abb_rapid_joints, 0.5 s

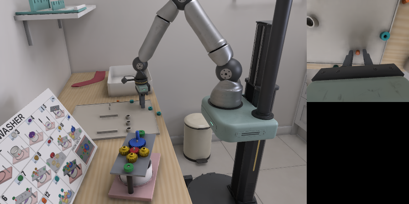R joints 34 31 16 122 -16 29 -14, 437 -151 824, 0 0 -100, 14 -99 0, 30. Torso joints 486. Base. Camera 489 995 1372, -9 -90 -42, -99 11 -3
MoveAbsJ [34.4,30.8,15.9,122.1,-16.5,29.1,-14.1], vmax, fine, tool0;
g_MoveTo 29.8;
Set_torso [486.5];
Set_base [0.0,0.0,0.0];

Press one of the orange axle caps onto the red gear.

g_MoveTo 0.0;
Set_base [0.0,0.1,0.0];
